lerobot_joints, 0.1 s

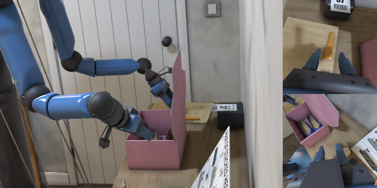R joints 31 14 89 46 -100 -81, 540 -305 224, 35 62 -70, 87 -50 -1, 36. L joints 15 2 84 15 -54 154, 558 296 84, 57 -6 -82, -10 -99 0, 54. Torso joints 824. Base. Camera 817 -1494 801, -21 92 -34, 98 19 -10
{"right_j1.pos": 30.8, "right_j2.pos": 14.4, "right_j3.pos": 88.6, "right_j4.pos": 46.1, "right_j5.pos": -100.0, "right_j6.pos": -81.0, "right_grip.pos": 38, "left_j1.pos": 14.9, "left_j2.pos": 1.8, "left_j3.pos": 84.1, "left_j4.pos": 14.8, "left_j5.pos": -53.7, "left_j6.pos": 153.8, "left_grip.pos": 58, "t1.pos": 824.2, "forward.pos": 0.0, "left.pos": 0.0, "turn_left.pos": 0.0}

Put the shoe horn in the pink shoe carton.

{"right_j1.pos": 30.8, "right_j2.pos": 14.4, "right_j3.pos": 88.6, "right_j4.pos": 46.1, "right_j5.pos": -100.0, "right_j6.pos": -81.0, "right_grip.pos": 38, "left_j1.pos": 14.7, "left_j2.pos": 1.6, "left_j3.pos": 84.1, "left_j4.pos": 14.2, "left_j5.pos": -53.2, "left_j6.pos": 154.6, "left_grip.pos": 58, "t1.pos": 824.2, "forward.pos": 0.1, "left.pos": -0.1, "turn_left.pos": 0.0}
